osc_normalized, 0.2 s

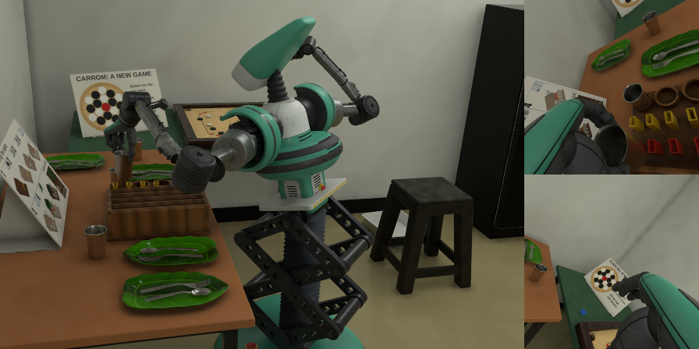R 366 -335 355, 46 8 -88, 87 15 47, 96, tips 15 -12 123, 21 106 124, 4 106 125, -13 107 122, -28 104 102. L 434 351 198, -1 3 -100, -95 31 2, 48, tips 16 -15 124, 24 -77 125, 7 -79 125, -10 -43 56, -22 -42 51. Base. Camera -770 1625 816, 46 -81 -36, -86 -50 4

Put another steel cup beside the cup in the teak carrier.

[0.000, 0.000, 0.000, 0.000, 0.000, 0.000, -1.00, 0.000, 0.000, 0.000, 0.000, 0.000, 0.000, 0.000, 0.000, 0.000, 0.000, 0.000, 0.000, 0.000, 0.000, 0.000, 0.082, -0.325, -0.046, -0.005, 0.004, -0.240, 0.31, 0.000, 0.000, 0.000, 0.000, 0.000, 0.000, 0.000, 0.000, 0.000, 0.000, 0.000, 0.000, 0.000, 0.000, 0.000, 0.000, 0.000, 0.000]
